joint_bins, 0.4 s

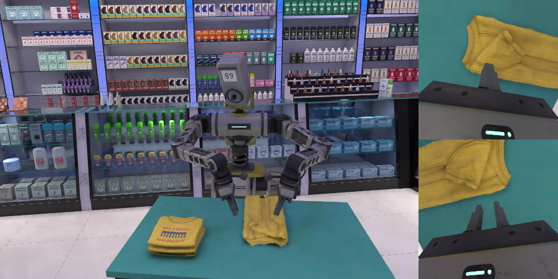R joints 79 9 -78 56 88 -79 -46, 560 3 105, 0 31 -95, 100 0 0, 26. L joints 76 32 -73 66 91 -84 -58, 559 165 105, 0 -30 -95, -100 0 0, 0. Torso joints 406. Base. Camera 1709 76 679, -96 -14 -24, -14 99 -3

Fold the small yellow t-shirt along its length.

128 127 128 127 128 128 127 60 128 128 128 128 128 128 128 0 128 141 128 126
